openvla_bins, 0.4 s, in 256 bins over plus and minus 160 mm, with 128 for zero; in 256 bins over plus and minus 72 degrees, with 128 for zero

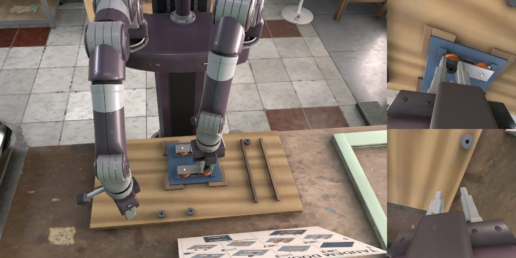R -186 220 852, -3 61 79, 56 66 -50, 35. L 38 118 973, -3 62 78, -97 16 -16, 21. Base. Camera 899, 3 -62 -79

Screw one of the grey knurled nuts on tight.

128 128 128 128 128 128 95 128 129 128 125 183 198 34 128 128 128
